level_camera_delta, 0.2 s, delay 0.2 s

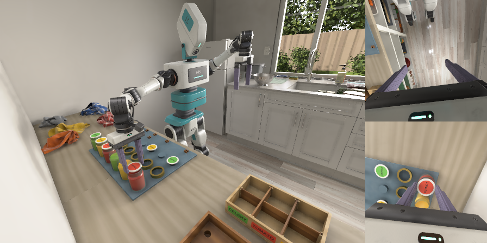R -232 434 547, 0 100 0, -67 0 -75, 61. L 342 238 994, 0 100 0, 71 0 70, 128. Base. Camera 1419, -3 42 91, 100 7 0

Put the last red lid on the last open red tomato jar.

R500508499500500500515 L500500500
